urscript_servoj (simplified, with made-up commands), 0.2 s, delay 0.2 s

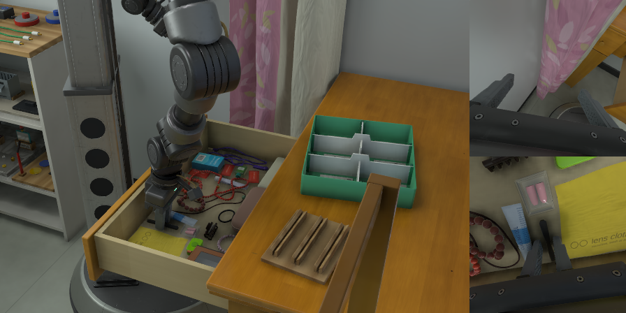R joints 19 36 -122 79 -5 -33 -37, 53 -297 647, -12 6 -99, -42 -91 0, 20. L joints -58 30 -17 103 23 5 -158, 130 364 839, 77 -4 -64, -6 -100 -2, 110. Torso joints 938. Base. Camera 149 -1378 1526, 6 84 -54, 100 -7 0
right: servoj([0.3376, 0.6232, -2.1299, 1.3818, -0.0883, -0.5749, -0.6391])
right: rq_move(209)
left: servoj([-1.0085, 0.5225, -0.2901, 1.8061, 0.4023, 0.0788, -2.7549])
left: rq_move(0)
set_torso([0.938])
set_base([0.000, 0.000, 0.0000])

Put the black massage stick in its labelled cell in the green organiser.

right: servoj([0.3357, 0.6244, -2.1268, 1.3813, -0.0874, -0.5737, -0.6338])
right: rq_move(255)
set_base([0.000, 0.000, 0.0003])
